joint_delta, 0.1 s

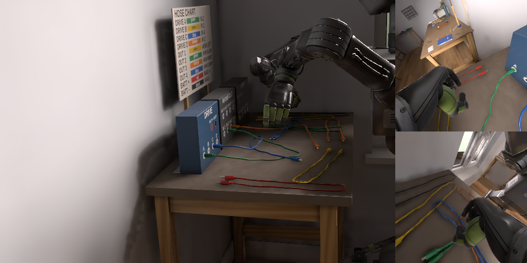R joints 113 30 -120 90 -57 110 37, 414 -238 69, 6 -19 -98, -95 -31 0, 14, tips 17 26 106, 17 67 107, 6 43 74, -10 40 66, -22 40 59. L joints 137 45 -125 126 -88 104 -17, 399 282 137, 24 0 -97, 1 -100 0, 9, tips 18 -30 107, 18 -64 108, 7 -43 74, -10 -40 66, -21 -39 59. Torso joints 256. Base. Camera 142 1651 504, 32 -91 -26, -95 -31 -7

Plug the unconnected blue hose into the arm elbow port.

R475444516446550485572495t501505499i501495499m500500498r500500498l501500498 L500500500500500500500501t499501499i500500500m500499499r500500500l501500500 B500500500
